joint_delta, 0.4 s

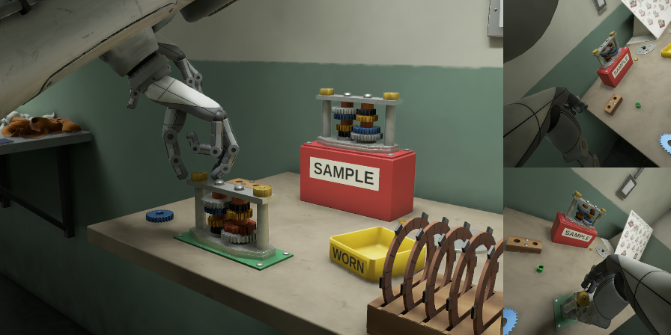R joints 121 6 -81 75 -96 95 -69, 486 234 109, 0 0 -100, 94 -33 0, 34, tips 14 25 134, 26 76 135, 7 75 135, -11 43 72. L joints 18 85 20 125 84 -95 37, 500 480 189, 0 0 -100, -100 0 0, 104, tips 9 10 133, 25 -112 135, 6 -113 135, -11 -113 131. Torso joints 507. Camera 236 -559 303, 38 90 -23, 92 -39 -1

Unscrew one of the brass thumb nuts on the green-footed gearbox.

R500500501498500500498486t501507500i500491500m500492500r500500500
